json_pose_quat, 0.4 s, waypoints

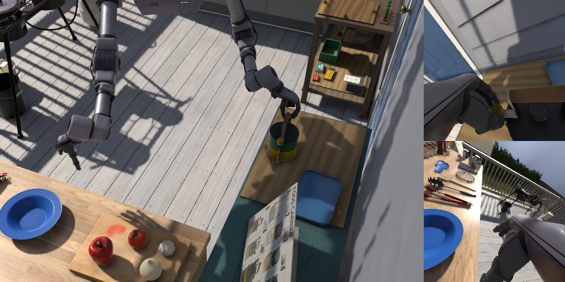R 577 -419 261, 13 -3 -99, -84 -53 -9, 96, tips 15 -12 123, 26 105 124, 5 106 125, -16 106 122, -40 102 103. L 342 472 152, 18 0 -98, 2 -100 0, 23, tips 15 -28 125, 22 -66 126, 5 -65 126, -11 -40 66, -27 -38 59. Base. Camera 1771 -82 1500, -70 10 -71, 14 99 1
{"right": {"position": [0.577, -0.419, 0.261], "rotation": [0.017, -0.872, 0.485, -0.063], "gripper": 0.096, "thumb": [0.015, -0.012, 0.123], "index": [0.026, 0.105, 0.124], "middle": [0.005, 0.106, 0.125], "ring": [-0.016, 0.106, 0.122], "little": [-0.040, 0.102, 0.103]}, "left": {"position": [0.342, 0.472, 0.152], "rotation": [0.000, 0.996, 0.012, 0.088], "gripper": 0.023, "thumb": [0.015, -0.028, 0.125], "index": [0.022, -0.066, 0.126], "middle": [0.005, -0.065, 0.126], "ring": [-0.011, -0.040, 0.066], "little": [-0.027, -0.038, 0.059]}, "base": [0.000, 0.000, 0.000]}

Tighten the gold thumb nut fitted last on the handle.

{"right": {"position": [0.576, -0.420, 0.261]}, "left": {"rotation": [0.012, 0.989, -0.120, 0.086], "gripper": 0.003, "thumb": [0.020, -0.069, 0.106], "index": [0.020, -0.045, 0.118], "middle": [0.005, -0.046, 0.116], "ring": [-0.011, -0.040, 0.063], "little": [-0.027, -0.038, 0.056]}}
